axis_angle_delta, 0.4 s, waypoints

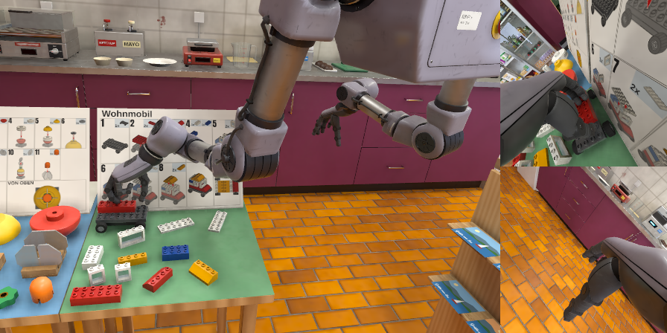R 495 -314 149, 0 0 -100, 100 0 0, 96, tips 15 -12 123, 26 105 124, 5 106 125, -16 106 122, -40 102 103. L 499 388 65, 0 2 -100, -38 -93 -2, 48, tips 15 -16 124, 23 -80 126, 5 -78 125, -11 -40 66, -27 -38 59. Base. Camera -393 585 597, 76 -49 -43, -52 -85 7

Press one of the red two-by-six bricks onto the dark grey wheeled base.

right position: 0.0 0.0 -0.2
left position: -1.8 -1.0 -3.1; rotation: -0.81 0.58 0.10 5.1; gripper: 5.1; thumb: 0.0 0.0 0.0; index: 0.0 0.5 0.0; middle: 0.0 -0.9 0.4; ring: 0.0 0.0 0.0; little: 0.0 0.0 0.0
